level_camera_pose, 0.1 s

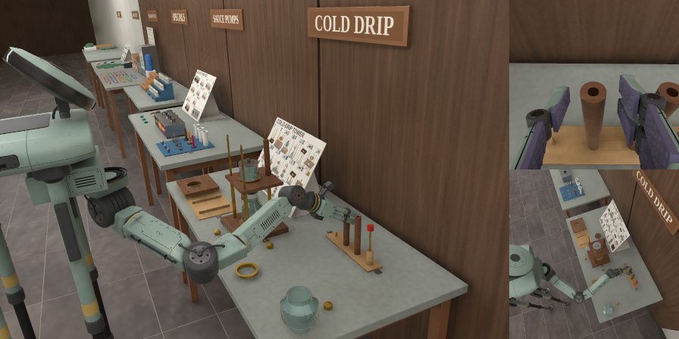R 276 719 1307, 80 50 34, 40 0 -92, 50. Base. Camera 854, -3 38 93, 100 7 0
R569680577580550534540500408050 B500500500

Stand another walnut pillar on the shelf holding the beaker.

R569680577580550534539500408013
